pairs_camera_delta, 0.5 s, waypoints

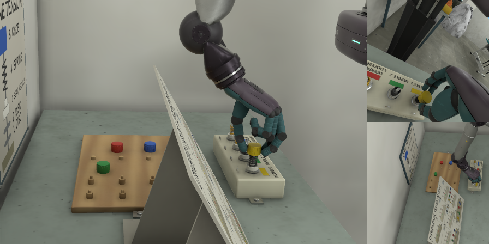R 133 46 1008, -6 95 29, 99 8 -7, 25, tips 15 27 124, 24 67 125, 6 67 125, -10 40 65, -22 40 58. Base. Camera 423, 5 -95 -30

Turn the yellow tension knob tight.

position x=+0 y=+0 z=-1 rotation rx=+3.7 ry=-53.9 rz=-17.4 grip=-1 thumb thumb_x=+0 thumb_y=+0 thumb_z=+0 index index_x=+0 index_y=+0 index_z=+0 middle middle_x=+0 middle_y=+0 middle_z=+0 ring ring_x=+0 ring_y=+0 ring_z=+0 little little_x=+1 little_y=+0 little_z=+1 | base forward=+0 left=+0 turn_left=+0.0
